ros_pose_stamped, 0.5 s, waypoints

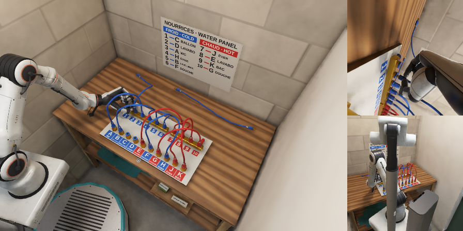R 608 -292 86, -8 -93 -35, 99 -5 -10, 1, tips 24 50 155, 26 80 158, 9 64 89, -14 61 79, -31 60 72. Base. Camera -137 -713 1124, 58 14 -80, 24 -97 0
pose: {position: {x: 0.6075, y: -0.2915, z: 0.0855}, orientation: {x: 0.577, y: 0.586, z: -0.439, w: 0.363}}
gripper: {position: 0.0012}
thumb: {thumb_x: 0.0237, thumb_y: 0.0498, thumb_z: 0.1554}
index: {index_x: 0.0260, index_y: 0.0801, index_z: 0.1579}
middle: {middle_x: 0.0092, middle_y: 0.0644, middle_z: 0.0890}
ring: {ring_x: -0.0142, ring_y: 0.0610, ring_z: 0.0793}
little: {little_x: -0.0310, little_y: 0.0596, little_z: 0.0725}
base: {forward: 0.0000, left: 0.0000, turn_left: 0.000}

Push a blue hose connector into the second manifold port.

pose: {position: {x: 0.6057, y: -0.2918, z: 0.0643}, orientation: {x: 0.601, y: 0.563, z: -0.405, w: 0.398}}
gripper: {position: 0.0000}
thumb: {thumb_x: 0.0273, thumb_y: 0.0740, thumb_z: 0.1422}
index: {index_x: 0.0305, index_y: 0.0581, index_z: 0.1430}
middle: {middle_x: 0.0092, middle_y: 0.0645, middle_z: 0.0890}
ring: {ring_x: -0.0143, ring_y: 0.0609, ring_z: 0.0791}
little: {little_x: -0.0302, little_y: 0.0592, little_z: 0.0725}
base: {forward: 0.0002, left: -0.0003, turn_left: 0.000}
